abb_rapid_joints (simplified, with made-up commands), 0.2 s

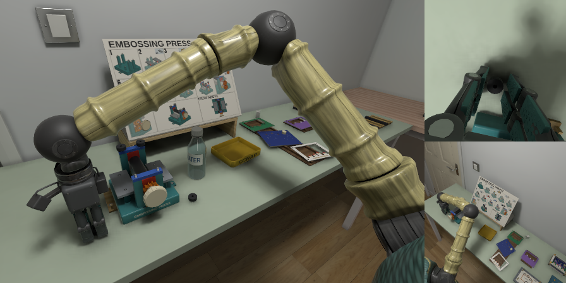R joints 135 20 46 96 -48 -67 -1, 751 -45 25, 0 0 -100, 78 -63 0, 32. Torso joints 394. Base. Camera 395 201 458, 25 -83 -49, -95 -31 5
MoveAbsJ [134.5,20.0,45.9,96.3,-47.7,-66.7,-0.8], v10, fine, tool0;
g_MoveTo 32.2;
Set_torso [393.6];
Set_base [0.0,0.0,0.0];

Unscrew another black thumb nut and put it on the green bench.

MoveAbsJ [135.9,19.4,45.3,95.9,-46.0,-67.2,3.2], v80, fine, tool0;
Set_base [-0.1,0.0,0.0];
